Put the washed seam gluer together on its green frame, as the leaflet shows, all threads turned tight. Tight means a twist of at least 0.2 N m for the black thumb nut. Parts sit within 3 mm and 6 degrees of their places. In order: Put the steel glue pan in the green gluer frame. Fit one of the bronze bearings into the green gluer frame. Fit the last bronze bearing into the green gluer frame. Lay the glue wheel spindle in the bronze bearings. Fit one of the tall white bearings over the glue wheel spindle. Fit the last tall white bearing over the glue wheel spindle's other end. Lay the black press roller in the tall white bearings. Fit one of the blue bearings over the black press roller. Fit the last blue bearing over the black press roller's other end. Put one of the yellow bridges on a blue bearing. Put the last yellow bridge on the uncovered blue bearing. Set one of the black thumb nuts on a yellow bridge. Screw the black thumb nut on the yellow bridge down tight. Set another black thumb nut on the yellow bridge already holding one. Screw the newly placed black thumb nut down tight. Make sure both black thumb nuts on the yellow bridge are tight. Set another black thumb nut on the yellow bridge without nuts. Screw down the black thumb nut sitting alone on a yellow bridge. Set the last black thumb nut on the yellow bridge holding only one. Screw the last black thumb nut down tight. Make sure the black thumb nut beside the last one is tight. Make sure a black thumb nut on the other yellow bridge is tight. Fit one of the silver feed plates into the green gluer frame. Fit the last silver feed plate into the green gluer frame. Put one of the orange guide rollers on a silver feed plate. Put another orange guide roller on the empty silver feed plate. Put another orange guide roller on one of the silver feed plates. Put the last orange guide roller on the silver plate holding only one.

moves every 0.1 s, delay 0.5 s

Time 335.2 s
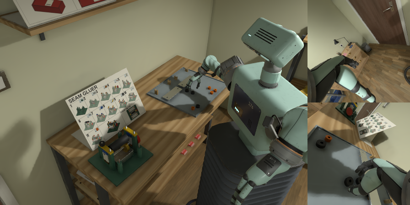C538 R567735595500600500403500475037t512514605i520564605m505564605e626700543 L556629332500600500584500555081t513510603i518411604m503410605e636618318

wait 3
R499499499
hold
R499499500
hold
hold
R499503500
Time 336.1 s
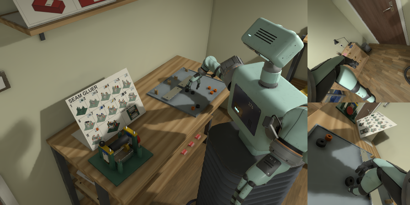C538 R567736595500600500403500475037t512514605i520564605m505564605e626700543 L556629332500600500584500555081t513510603i518411604m503410605e636618318

R499507500
R499510500
R499511499
R499509499
R500506500
